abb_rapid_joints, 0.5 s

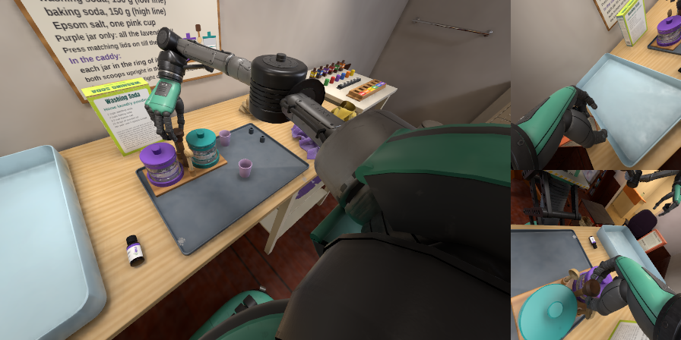R joints 97 23 -90 34 124 -103 -109, 584 -195 161, 0 0 -100, -56 83 0, 34, tips 15 22 124, 24 71 126, 7 70 125, -10 40 66, -22 39 59. L joints -6 75 46 120 89 -89 7, 407 386 298, -1 -1 -100, -97 26 1, 29, tips 15 -17 124, 15 -78 125, 6 -44 74, -10 -40 66, -22 -39 59. Torso joints 243. Base. Head -42 42. Camera 116 -56 494, 46 -50 -73, -66 -74 8
T_ROB_R: MoveAbsJ [96.6,23.2,-89.6,34.5,124.3,-102.9,-108.9], vmax, fine, tool0;
T_ROB_R: g_MoveTo 33.5;
T_ROB_R: Set_thumb [15.2,21.9,124.3];
T_ROB_R: Set_index [23.8,71.0,125.6];
T_ROB_R: Set_middle [6.7,69.9,125.4];
T_ROB_R: Set_ring [-9.7,40.0,66.1];
T_ROB_R: Set_little [-21.7,38.8,59.2];
T_ROB_L: MoveAbsJ [-6.0,75.4,46.0,119.9,89.0,-88.5,7.2], vmax, fine, tool0;
T_ROB_L: g_MoveTo 29.1;
T_ROB_L: Set_thumb [14.8,-16.5,124.1];
T_ROB_L: Set_index [15.0,-77.5,124.8];
T_ROB_L: Set_middle [6.1,-43.7,74.0];
T_ROB_L: Set_ring [-9.7,-40.4,65.7];
T_ROB_L: Set_little [-21.6,-39.5,59.5];
Set_torso [243.2];
Set_base [0.0,0.0,0.0];
Set_head [-42.0,42.1];

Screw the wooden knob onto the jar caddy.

T_ROB_R: MoveAbsJ [96.6,23.3,-89.6,34.8,124.3,-102.8,-108.7], vmax, fine, tool0;
T_ROB_R: g_MoveTo 14.9;
T_ROB_R: Set_thumb [16.0,29.3,123.4];
T_ROB_R: Set_index [23.6,67.1,124.4];
T_ROB_R: Set_middle [6.6,66.3,124.2];
T_ROB_R: Set_ring [-9.7,39.9,63.1];
T_ROB_R: Set_little [-20.7,39.8,56.2];
T_ROB_L: MoveAbsJ [-6.0,75.3,46.1,119.9,89.0,-88.6,7.2], vmax, fine, tool0;
T_ROB_L: g_MoveTo 28.9;
T_ROB_L: Set_thumb [14.9,-16.6,124.1];
T_ROB_L: Set_index [15.0,-77.7,124.8];
T_ROB_L: Set_middle [6.1,-43.8,74.1];
T_ROB_L: Set_ring [-9.7,-40.4,65.8];
T_ROB_L: Set_little [-21.5,-39.4,59.3];
Set_base [0.0,-0.1,0.0];
